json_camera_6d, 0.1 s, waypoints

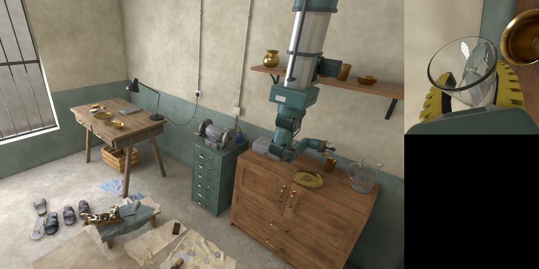R 913 104 1695, 68 17 72, -9 99 -14, 70. Base. Camera 1781, 4 -89 -46
{"arm": {"position": [0.913, 0.104, 1.695], "rotation": [0.732, -0.033, -0.680, -0.090, 0.985, -0.144], "gripper": 0.070}, "base": [0.000, 0.000, 0.000]}

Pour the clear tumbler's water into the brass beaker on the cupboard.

{"arm": {"position": [0.915, 0.101, 1.692], "rotation": [0.749, 0.138, -0.648, -0.162, 0.986, 0.023], "gripper": 0.060}, "base": [0.000, 0.000, 0.000]}
